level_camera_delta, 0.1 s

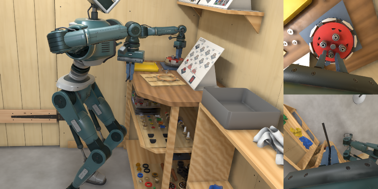R -27 362 1177, 0 100 0, -99 0 17, 4. L 320 457 2116, 0 100 0, 62 0 78, 28. Base. Camera 1388, 3 35 94, 100 -7 0

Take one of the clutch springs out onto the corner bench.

R500500500500500500497 L500500500500500500472 B500500500
